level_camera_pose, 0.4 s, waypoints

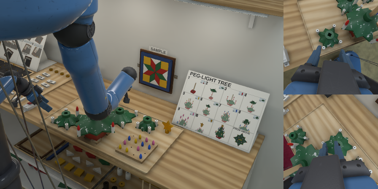R -102 821 1341, -31 80 51, 86 0 52, 25. L -435 848 1263, 52 81 28, 47 0 -88, 62. Base. Camera 989, 2 52 85, 100 -4 0
R474705585469580551586500552025 L391712566552581528547500412062 B500500500

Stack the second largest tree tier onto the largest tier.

R480719592462574555582500557062
